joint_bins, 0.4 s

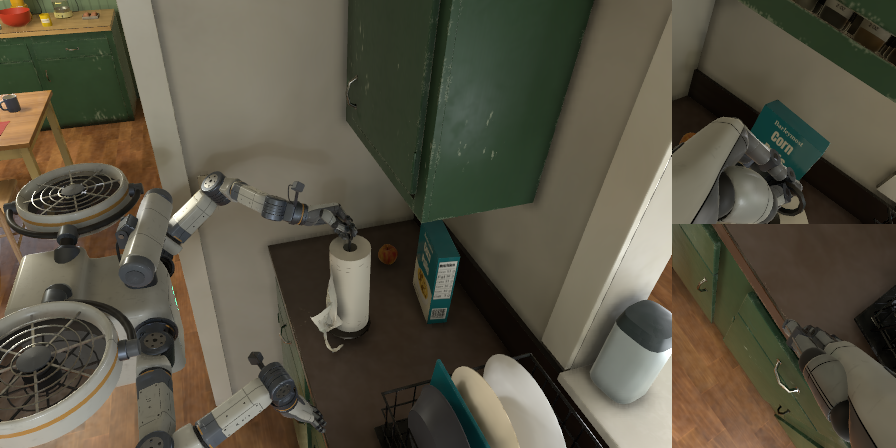R joints 81 93 -66 111 96 -92 -2, 316 -375 1014, -41 -16 -90, 84 32 -44, 29, tips 56 104 74, 27 144 97, 4 153 102, -18 145 98, -39 120 89. L joints 124 21 -96 85 61 -62 141, 601 -23 1291, 60 -68 -43, -75 -67 1, 0, tips 12 -48 122, 21 -46 124, 3 -53 125, -12 -47 121, -28 -49 109. Torso joints 566. Camera 249 -1013 2107, 23 76 -60, 96 -29 1

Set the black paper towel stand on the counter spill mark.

129 128 129 128 128 127 128 77 128 128 128 128 128 128 128 128 128 128 128 128 128 128 128 135 147 116 140 117 98 150 0 129 128 128 128 128 128 128 128 128 128 128 128 128 128 128 127
